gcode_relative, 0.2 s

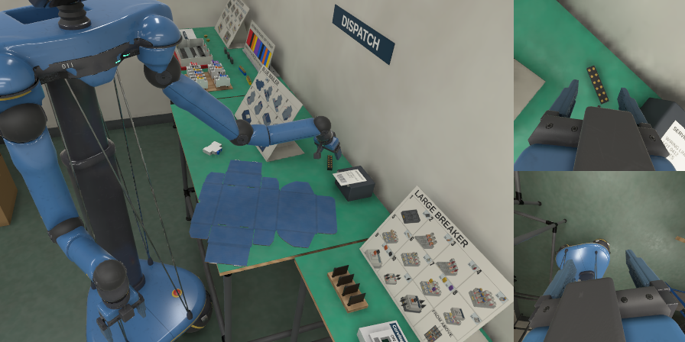R 431 -238 36, 0 0 -100, 0 -100 0, 94. L 387 810 75, -3 53 -85, 100 5 0, 75. Base. Camera 1077 -450 1076, -51 59 -63, 73 68 4

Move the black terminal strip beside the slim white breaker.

T1 G91 G1 X0.0 Y0.2 Z-11.8
T2 G91 G1 X0.1 Y0.1 Z-12.0
